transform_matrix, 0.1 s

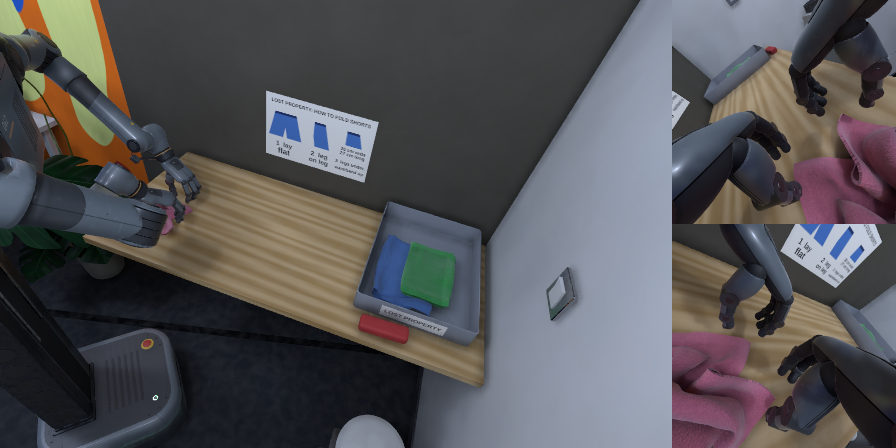R 338 181 74, -1 -1 -100, 100 0 -1, 44, tips 17 16 124, 26 78 125, 6 77 125, -15 78 121. L 404 281 68, -4 -4 -100, -67 75 0, 42, tips 17 -18 123, 26 -76 125, 6 -76 125, -15 -76 121. Base. Camera 343 -808 954, 41 60 -69, 88 -45 14
right matrix: -0.001 1.000 -0.005 0.338 1.000 0.001 -0.008 0.181 -0.008 -0.005 -1.000 0.074; gripper: 0.044; thumb: 0.017 0.016 0.124; index: 0.026 0.078 0.125; middle: 0.006 0.077 0.125; ring: -0.015 0.078 0.121
left matrix: -0.745 -0.666 -0.035 0.404 -0.665 0.746 -0.036 0.281 0.050 -0.003 -0.999 0.068; gripper: 0.042; thumb: 0.017 -0.018 0.123; index: 0.026 -0.076 0.125; middle: 0.006 -0.076 0.125; ring: -0.015 -0.076 0.121
base: 0.000 0.000 0.000

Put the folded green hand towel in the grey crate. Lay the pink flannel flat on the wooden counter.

right matrix: -0.001 1.000 -0.005 0.338 1.000 0.000 -0.009 0.182 -0.009 -0.005 -1.000 0.065; thumb: 0.016 0.016 0.124; middle: 0.006 0.077 0.124
left matrix: -0.745 -0.666 -0.036 0.401 -0.665 0.746 -0.036 0.282 0.050 -0.003 -0.999 0.061
